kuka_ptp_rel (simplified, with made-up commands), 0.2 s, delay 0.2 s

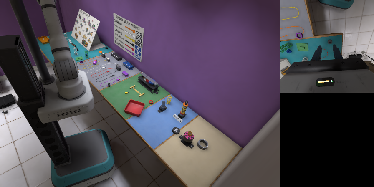R joints -94 37 105 -1 38 -12, 28 527 108, 1 0 -100, -96 -28 -1, 37. Torso joints 532. Base. Camera 108 -852 853, 32 66 -67, 92 -38 7

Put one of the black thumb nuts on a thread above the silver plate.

PTP_REL {A1 -0.20, A2 1.26, A3 -0.04, A4 -0.40, A5 -1.45, A6 -0.99}
